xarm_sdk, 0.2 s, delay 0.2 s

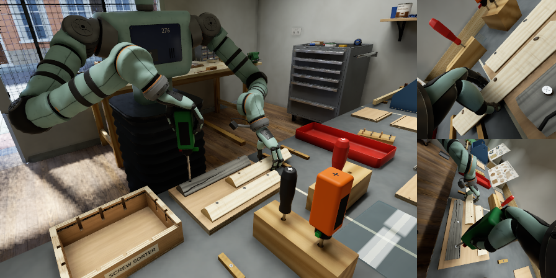R 422 -110 1009, -8 5 -100, 56 83 0, 36, tips 21 16 104, 16 64 105, 3 64 104. L 474 157 827, 0 -1 -100, -100 -2 0, 42, tips 13 -11 105, 17 -66 105, 4 -66 105. Base. Camera 933 -387 1251, -75 51 -43, 58 81 -5
right.set_servo_cartesian([422.1, -110.0, 1008.7, 179.8, -5.4, 145.8])
right.set_gripper_position(376)
right.move_thumb(21.0, 16.0, 103.9)
right.move_index(16.5, 64.2, 104.5)
right.move_middle(3.0, 64.3, 104.2)
left.set_servo_cartesian([473.6, 156.7, 827.0, -179.9, -0.4, -88.7])
left.set_gripper_position(442)
left.move_thumb(12.5, -11.4, 104.5)
left.move_index(17.3, -65.9, 105.4)
left.move_middle(3.6, -66.1, 105.4)
base.move(0.0, 0.0, 0.0)

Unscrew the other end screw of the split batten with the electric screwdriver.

right.set_servo_cartesian([422.1, -111.1, 1000.6, 180.2, -5.4, 146.0])
right.set_gripper_position(216)
right.move_thumb(15.8, 40.7, 97.1)
right.move_index(17.0, 46.7, 100.7)
right.move_middle(3.1, 58.4, 102.9)
left.set_servo_cartesian([474.4, 156.5, 826.8, -180.0, -0.4, -88.7])
left.set_gripper_position(286)
left.move_thumb(14.4, -41.4, 96.6)
left.move_index(16.9, -47.0, 101.4)
left.move_middle(3.6, -54.0, 102.3)
base.move(0.0, 0.2, 0.0)
